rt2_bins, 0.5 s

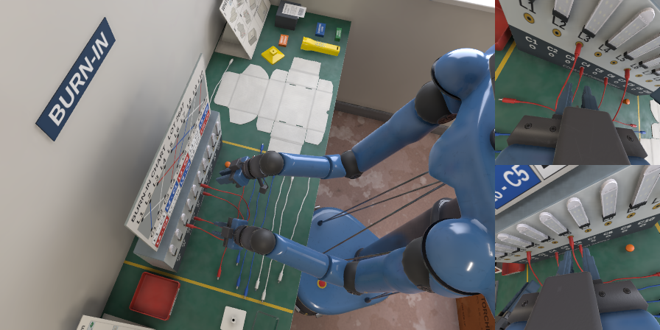R 626 2 974, 71 12 -69, -5 -97 -23, 22. L 593 170 923, 72 -16 -67, 7 -95 30, 22. Base. Camera 437 434 2066, 10 -42 -90, -96 -27 2

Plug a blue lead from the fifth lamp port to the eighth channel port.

0 90 67 130 116 129 59 197 107 151 130 142 130 199 197 128 128 128
